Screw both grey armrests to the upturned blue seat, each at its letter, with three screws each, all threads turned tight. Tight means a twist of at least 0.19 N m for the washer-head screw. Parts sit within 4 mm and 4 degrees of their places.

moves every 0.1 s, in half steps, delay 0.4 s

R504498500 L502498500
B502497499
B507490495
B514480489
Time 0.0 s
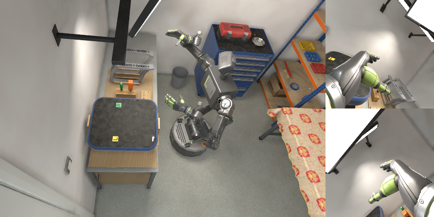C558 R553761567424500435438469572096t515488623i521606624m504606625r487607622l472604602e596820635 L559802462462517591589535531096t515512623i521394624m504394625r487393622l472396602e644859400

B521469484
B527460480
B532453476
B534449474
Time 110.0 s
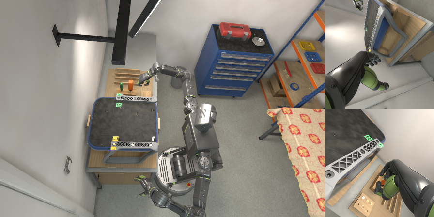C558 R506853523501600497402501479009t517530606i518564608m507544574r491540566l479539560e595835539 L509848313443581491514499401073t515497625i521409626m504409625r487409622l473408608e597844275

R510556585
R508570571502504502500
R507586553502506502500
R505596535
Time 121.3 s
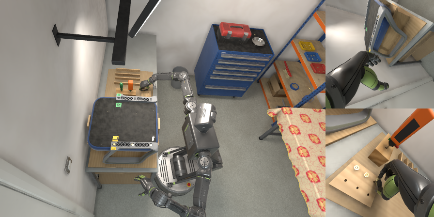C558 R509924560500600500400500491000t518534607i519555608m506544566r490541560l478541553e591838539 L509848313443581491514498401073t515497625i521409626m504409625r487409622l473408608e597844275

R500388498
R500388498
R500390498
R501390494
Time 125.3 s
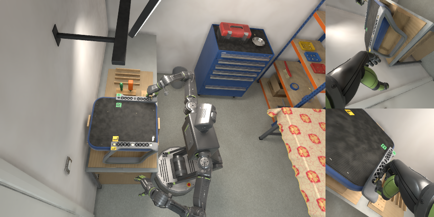C558 R523852491500600500401500485000t518534607i519555608m506544566r490541560l478541553e601834540 L509848313443581491514499401073t515497625i521409626m504409625r487409622l473408608e597844275

R500514500498500500500
R500514500
R500512500
R502512498e502504500
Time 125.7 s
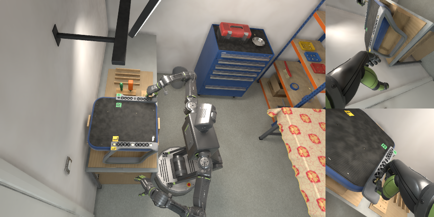C558 R523855492499600495401499485000t518534607i519555608m506544566r490541560l478541553e604834539 L509848313443581491514499401073t515497625i521409626m504409625r487409622l473408608e597844275

R502512498e504506500
R502510500
R502508500
R502508500
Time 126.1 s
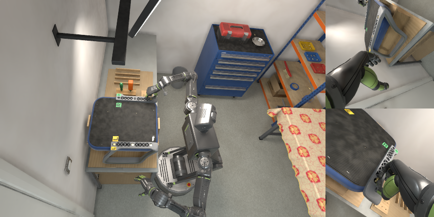C558 R523858492500600494401499485000t518534607i519555608m506544566r490541560l478541553e606834539 L509848313443581491514499401073t515497625i521409626m504409625r487409622l473408608e597844275

R500510500
R500510502
hold
hold
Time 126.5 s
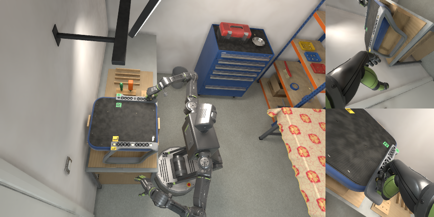C558 R523860491499600494401498485000t518534606i519555608m506544566r490541560l478541553e607835539 L509848313443581491514499401073t515497625i521409626m504409625r487409622l473408608e597844275

hold
hold
R502492502
R502476502
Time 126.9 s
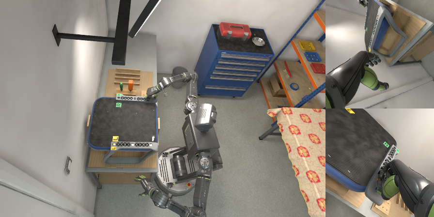C558 R523860491499600494401498485000t518534606i519555607m506544566r490541560l478541553e607835539 L509848313443581491514499401073t515497625i521409626m504409625r487409622l473408608e597844275

R500464502
R500464500
R502476498
Rt501501499i500497499r500501500
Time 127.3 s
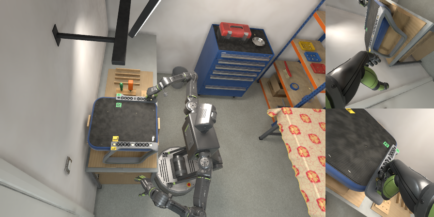C558 R523859491499600495401499485000t518534606i519554608m506544566r490541560l478541553e607835539 L509848313443581491514499401073t515497625i521409626m504409625r487409622l473408608e597844275

Rm500500501l500500501
hold
Rr500500501
R500498500
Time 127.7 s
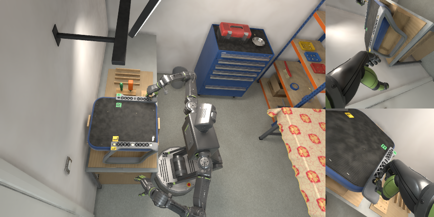C558 R523854492499600495401499485000t518534606i519554608m506544566r490541559l478541553e604834539 L509848313443581491514499401073t515497625i521409626m504409625r487409622l473408608e597844275

hold
hold
hold
hold
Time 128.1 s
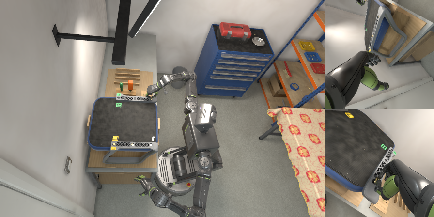C558 R523854492499600494401499485000t519534606i519554608m506544567r490542560l478541554e604834539 L509848313443581491514499401073t515497625i521409626m504409625r487409622l473408608e597844275

R500502500498500504500
R500506502495500510500
R500508504495500512500
R500506504495500510500
R500508502
R500512500
R500514500
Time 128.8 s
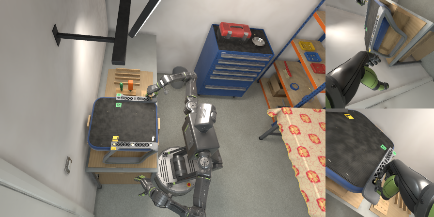C558 R523854492496600493401495485000t519534606i519554608m506544567r490542560l478541554e606835539 L509848313443581491514499401073t515497625i521409626m504409625r487409622l473408608e597844275

R502516500
R502514498t499501499m500500501l501499501
R502510498500500502500
R502510498
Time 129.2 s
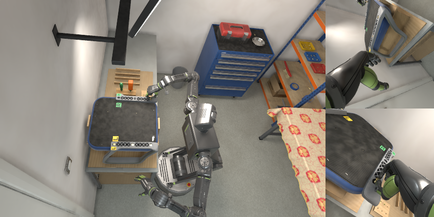C558 R522856492492599491402491485000t519534606i519554608m506544567r490542560l478541554e610835539 L509848313443581491514499401073t515497625i521409626m504409625r487409622l473408608e597844275

R502508498
R502508500
R500508502
R500508502
